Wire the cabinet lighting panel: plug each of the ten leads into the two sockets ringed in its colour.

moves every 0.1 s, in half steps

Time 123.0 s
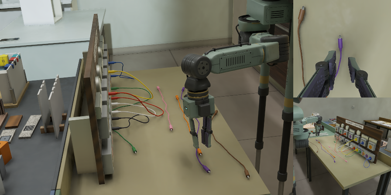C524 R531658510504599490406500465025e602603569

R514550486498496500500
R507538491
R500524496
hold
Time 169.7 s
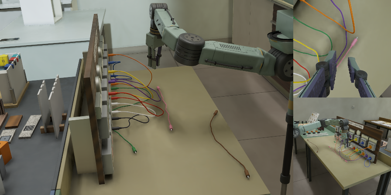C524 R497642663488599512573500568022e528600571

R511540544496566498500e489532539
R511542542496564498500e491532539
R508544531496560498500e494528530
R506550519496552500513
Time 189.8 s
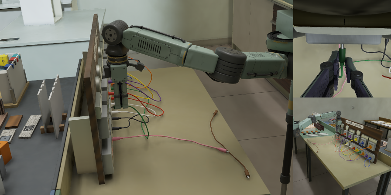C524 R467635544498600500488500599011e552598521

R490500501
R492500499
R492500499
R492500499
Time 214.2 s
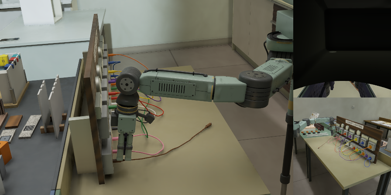C524 R471660507485599498491500600022e570611504

R556440519500534498500
R567446530500550498500
R573456541500562498500e553488476
R575470546500566498500e555490479
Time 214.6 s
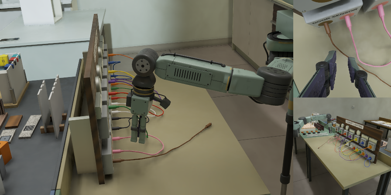C524 R485648514485599503526501597022e581607499

R576480554500568498500
R575488560500568496500
R573494563500568496500
R568500567502568498500e530512490
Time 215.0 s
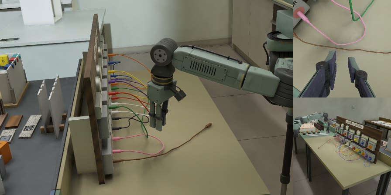C524 R501645526489599508569501572022e590609495

R568504569502568498500
R566506569500566498500
R566508571498566498500e512498498
R564510570500566498500e514482500
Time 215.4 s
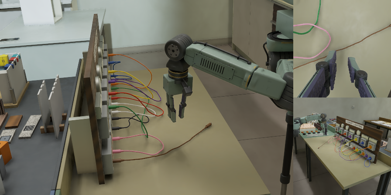C524 R516646541495599511596501529022e595611493

R564514570500568498500e506498499
R562516570500566498500e494514499
R560520570500566498500e486522500
R560524570500568498500e488502502
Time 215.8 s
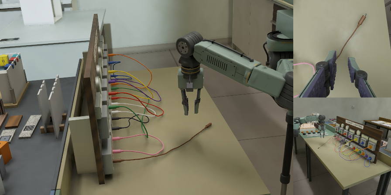C524 R530650557502599511598501479022e595612493

R556526567500562498500e487486504
R555532563500556498500e481496506
R544542552500542500513e479518503
R528548534502524500500e488526501
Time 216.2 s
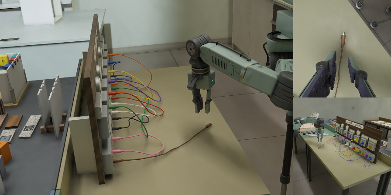C524 R541657570506599508581500441023e592612494

R518546520502512498500
R509536509
R502522502
R500510500
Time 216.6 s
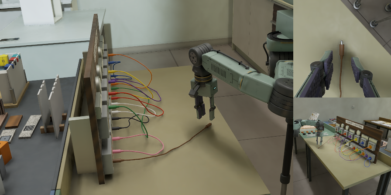C524 R543665573508599509578500437035e590616494

R500502500
hold
hold
R498516500500500502482
R498534502500502502500
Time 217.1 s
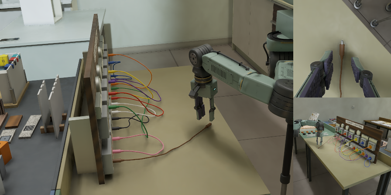C524 R543666573507599509578500437035e591617494

R500540502
R500536500500502500500
R500528500
R500520500e500506500
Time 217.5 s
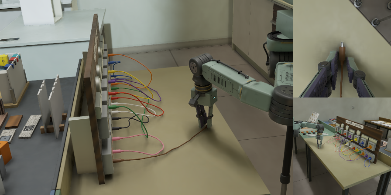C524 R543674573507599509577500436017e591622494

R500510500e500498500
hold
hold
R500502500500500500483
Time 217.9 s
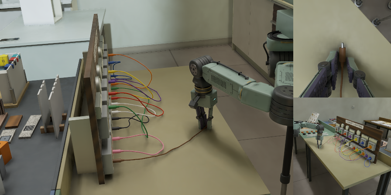C524 R543676573507599509577500436017e591621494

hold
hold
hold
hold
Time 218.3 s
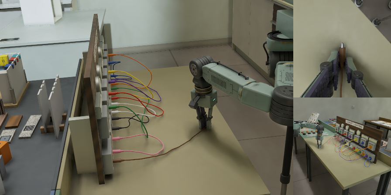C524 R543676573507599509577501436012e591622494

hold
hold
hold
hold
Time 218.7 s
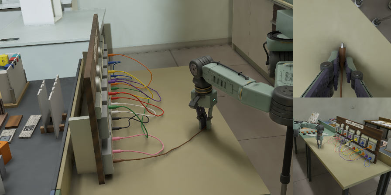C524 R543676573507599509577501436011e591622494

hold
R498484498
R495464493500498500500
R482448482500486500500
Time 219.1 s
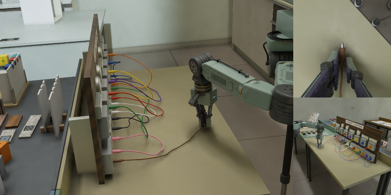C524 R543672572506599509577501436011e591620494

R467442470500472498500
R459448457500456498500e516462498
R452454448500442500500e525462497
R451458442500434502500e527470497
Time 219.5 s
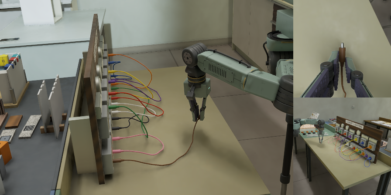C524 R534661564504599511593500464011e595613493

R451462440500432502500e524470499
R453466440498434500500e518468500
R453468440498436500500e510470503
R451468440500434500500e505470505
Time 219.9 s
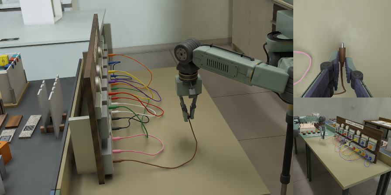C524 R524653550499599511599500514011e598606494

R449470439500434500500e501468506
R447470439498434502500e497468508
R445470443498436502500e491470509
R444472447500436500500e482468512
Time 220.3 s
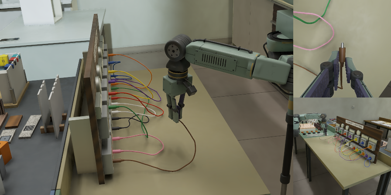C524 R512646537494599509580500560011e598600495

R440472448500434500500e474468515
R436474450498434502500e468468518
R435476456498436502500e461472521
R430474459498434500500e453474524
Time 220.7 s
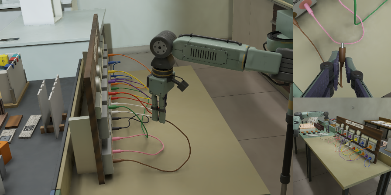C524 R500641527491599505547500588011e590593499

R428476461498434500500e446478528
R430480467498442502500e446480530
R431484471500450502500e444488531
R434490476500466502500e444496531
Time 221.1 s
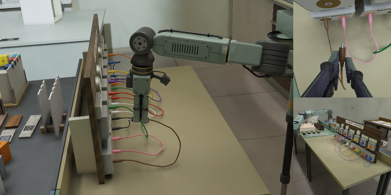C524 R483635518490599500497499600011e577589506

R440496482498482502500e446502530
R453500490
R470504494
R486506498500500500500
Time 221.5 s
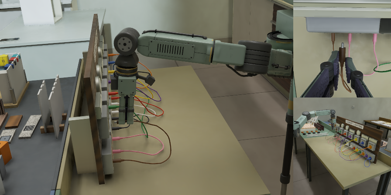C524 R473635515489599499489500599011e568590511

hold
hold
hold
R494500497
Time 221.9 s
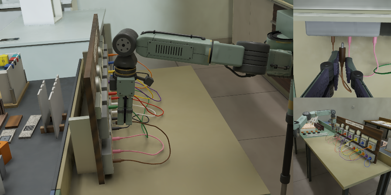C524 R472635515489599499488500599011e567590511

R488500499
R488500499
R490500501
R492500499
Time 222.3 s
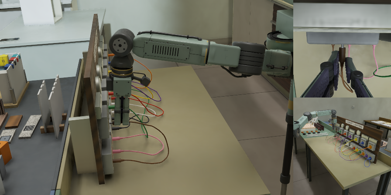C524 R469635515489599499488500599011e565591513

R492500499
R492500499500498502500
R490500501
R488500501500500502500
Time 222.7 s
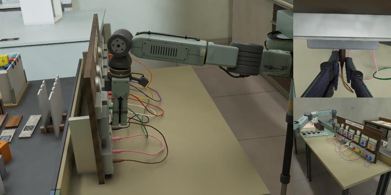C524 R468635515489599499488500599011e563591513

R486500498
R484500498
R484500498
hold
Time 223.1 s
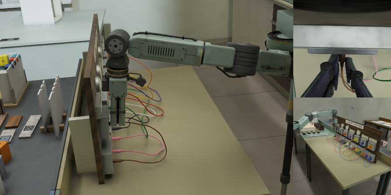C524 R467635514490599499488500599011e561592515

hold
R492500499
R496500500500500502500
R500500500
R502498500500500500500
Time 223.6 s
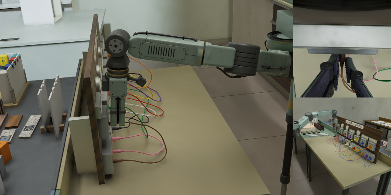C524 R467635514490599499488500599011e562592514

hold
R502498500
hold
hold
R502498500500500500525
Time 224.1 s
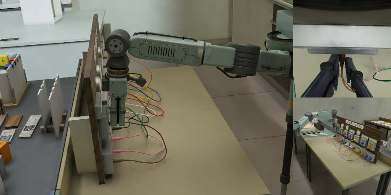C524 R467635514490599499488500599011e562592515

hold
hold
hold
R500502500
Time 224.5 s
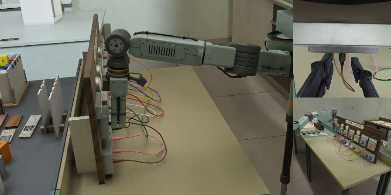C524 R467635514490599499488500599036e562592514

hold
R502492500
R504474500e501480508
R510454501
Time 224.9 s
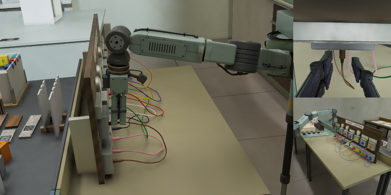C524 R468631514490599499488500599036e562590515

R518438504500500504500
R535438510499502506500
R556452519499502508500e561486463
R579468528499500510500e587496448
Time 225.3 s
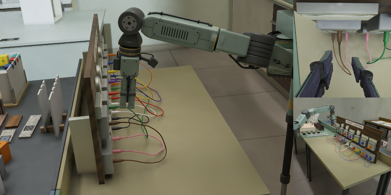C524 R477619518484599498489500599036e571585512

R601484535499500512500e602514438
R608494540501502512500e606524443
R602498537501502512500e600520456
R591502531501500508500e588512471
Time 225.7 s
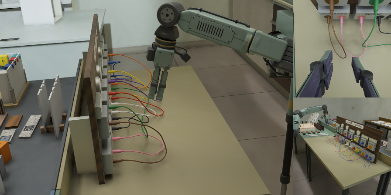C524 R500618526474596496489501599036e593588500

R573502525501500504500e569506482
R554500517502500502500
R537498509
R524498505
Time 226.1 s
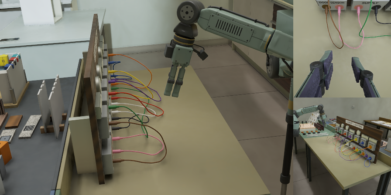C524 R510618529472596497489500599036e605589497

hold
hold
hold
hold
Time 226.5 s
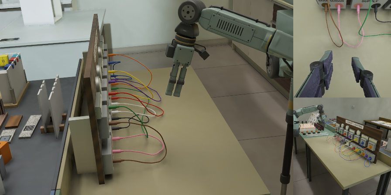C524 R511618529472596497489500599036e606589497

hold
hold
hold
hold
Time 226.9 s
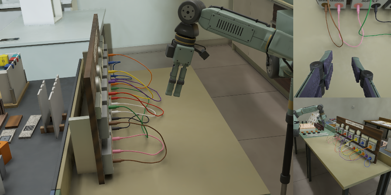C524 R511618529472596497489500599036e606589497

hold
hold
hold
hold
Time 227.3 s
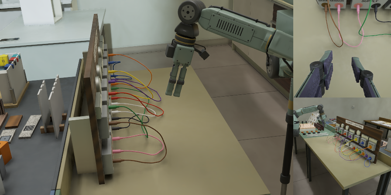C524 R511618529472596497489500599036e606589497

done
